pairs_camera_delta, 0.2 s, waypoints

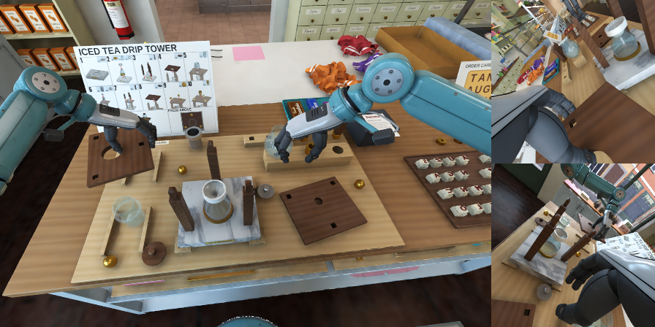R 119 -16 498, 0 63 78, -99 -12 10, 35, tips 15 22 124, 24 72 126, 7 72 126. L -298 -48 596, 1 62 79, -92 31 -22, 63, tips 15 -7 125, 24 -85 125, 6 -85 125. Base. Camera 1320, 0 -63 -78

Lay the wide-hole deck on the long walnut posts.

R: position x=+0 y=+1 z=+0 rotation rx=-0.3 ry=-0.5 rz=-0.4 grip=+1 thumb thumb_x=+0 thumb_y=+0 thumb_z=+0 index index_x=+1 index_y=+0 index_z=+0 middle middle_x=+0 middle_y=+0 middle_z=+0 | L: position x=+12 y=-44 z=-63 rotation rx=-0.4 ry=-10.3 rz=-13.1 grip=-15 thumb thumb_x=+1 thumb_y=-19 thumb_z=-2 index index_x=-1 index_y=+9 index_z=-1 middle middle_x=-1 middle_y=+10 middle_z=-2 | base forward=-1 left=+0 turn_left=+0.0
